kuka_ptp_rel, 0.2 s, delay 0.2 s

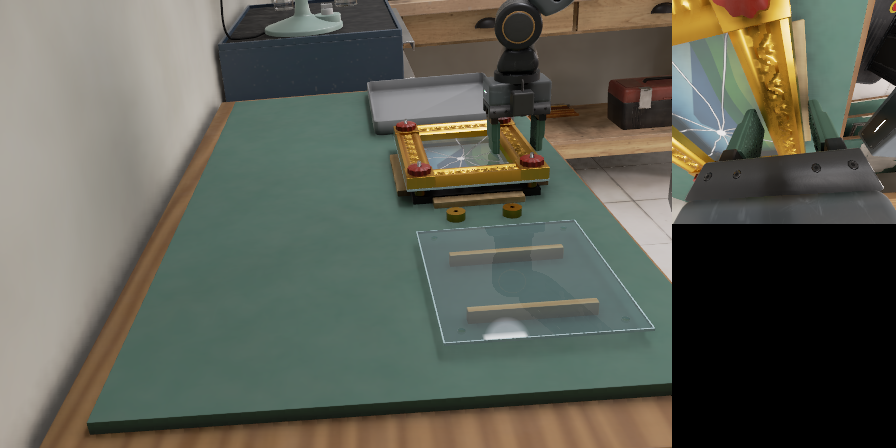R joints -4 13 120 0 47 -103, 434 30 59, 0 0 -100, -96 -29 0, 56. Torso joints 431. Base. Camera 362 1163 448, 30 -86 -42, -95 -29 -8

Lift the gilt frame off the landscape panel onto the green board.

PTP_REL {A1 0.02, A2 -0.01, A3 0.04, A4 -0.01, A5 -0.06, A6 -0.03}
GRIP(31.8)
